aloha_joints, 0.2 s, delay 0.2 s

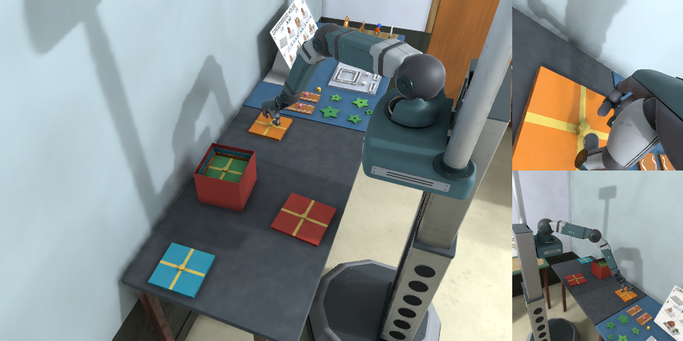R joints 34 92 63 -14 -8, 600 -355 33, 0 -9 -100, 88 -47 4, 17, tips 17 25 106, 17 69 108, 7 43 74. Torso joints 905. Base. Camera 55 996 1213, 30 -64 -71, -92 -38 -4
[0.598, 1.601, 1.095, -0.246, -0.131, 0.17, 0.017, 0.025, 0.106, 0.017, 0.069, 0.108, 0.007, 0.043, 0.074, 0.905, 0.000, 0.000, 0.000]

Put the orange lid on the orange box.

[0.598, 1.673, 1.010, -0.235, -0.131, 0.14, 0.017, 0.023, 0.106, 0.018, 0.062, 0.108, 0.007, 0.044, 0.073, 0.905, 0.000, 0.000, 0.000]
